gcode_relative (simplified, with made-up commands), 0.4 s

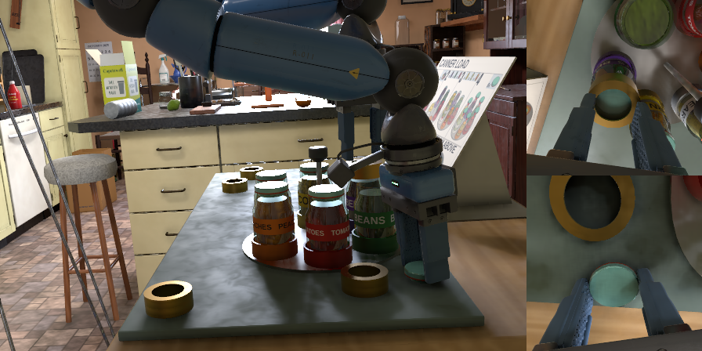R 667 -227 32, 10 3 -99, -28 96 0, 47. L 622 -30 142, -1 5 -100, -97 -23 0, 38. Base. Camera 511 -881 290, -5 98 -20, 100 4 -7

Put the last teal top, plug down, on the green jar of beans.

T1 G91 G1 X0.0 Y0.0 Z0.0 A0.0 B0.0 C0.0 S41.9
T2 G91 G1 X0.7 Y-0.3 Z-0.8 A-2.2 B-0.6 C29.6 S38.1
